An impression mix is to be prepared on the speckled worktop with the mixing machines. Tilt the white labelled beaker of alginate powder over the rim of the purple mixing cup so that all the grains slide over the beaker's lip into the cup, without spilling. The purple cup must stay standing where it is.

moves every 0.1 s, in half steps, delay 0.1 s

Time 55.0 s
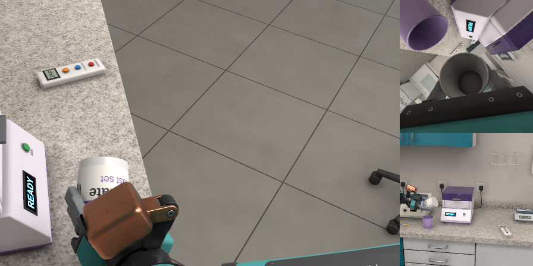C543 R474639365460531586416451478070

R505500528460524502500
R503500532460526502500
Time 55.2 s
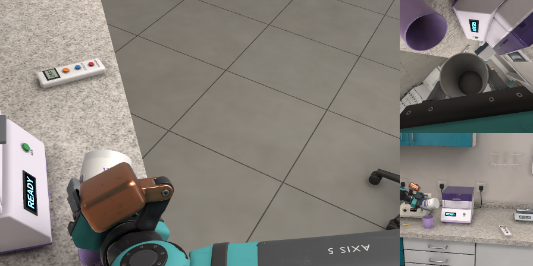C543 R474639367466541584415449491070

R502498533461526503500
R501498535460524505500
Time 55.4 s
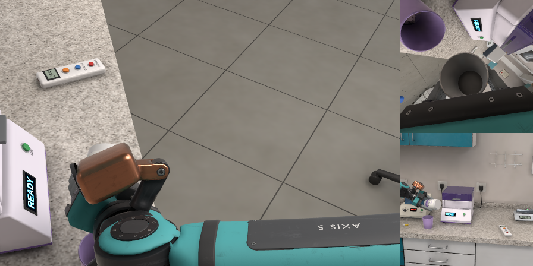C543 R474640370472551581415448504070

R500500539461524507500
R501500542460524509500
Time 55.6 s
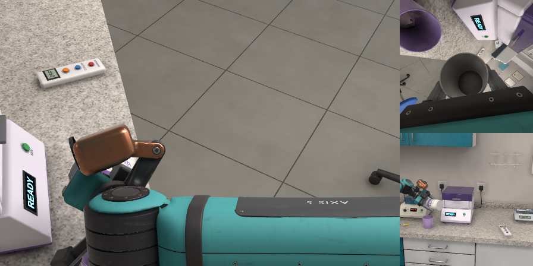C543 R474640374477560576417447516070

R500500544462524510500
R499500546462524510500
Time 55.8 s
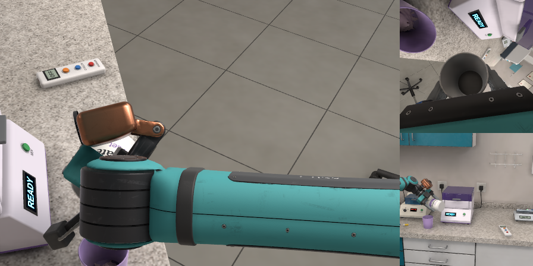C543 R474640378480568570420447528070

R499500546462524513500
R497500545462524513500
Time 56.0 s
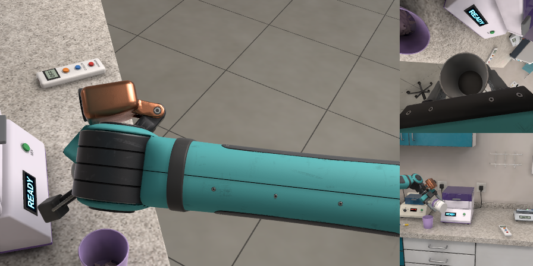C543 R474641382482575563424448540070

R497500545463524516500
R495500545463524516500
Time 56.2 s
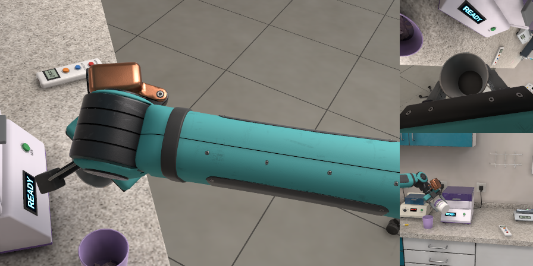C543 R473641386483581556430450551070

R496502546464524518500
R495502545466524519500
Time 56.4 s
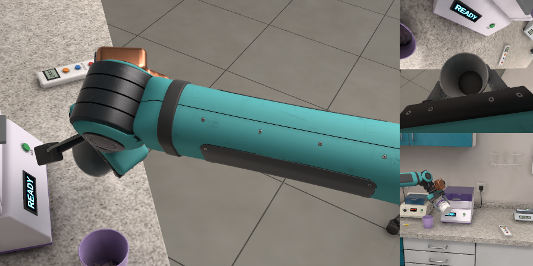C543 R473641390482586548437453561070

R495502545467526520500
R493502544466524522500
